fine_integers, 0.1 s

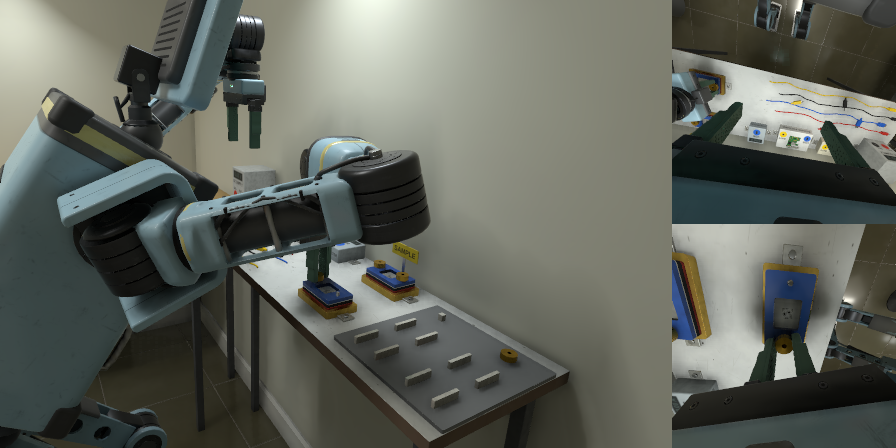R 424 -157 49, 0 0 -100, -95 -32 0, 23. L 360 64 283, 0 0 -100, 0 100 0, 110. Base. Camera -10 -863 402, 53 80 -29, 84 -54 5
42425,-15749,4935,-25478,18319,-16,2265,35972,6367,28322,2,31412,0,11000,0,0,0

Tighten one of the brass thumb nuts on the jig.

42470,-15814,4943,-20095,24156,-63,1965,35996,6353,28327,2,31414,0,11000,9,1,0
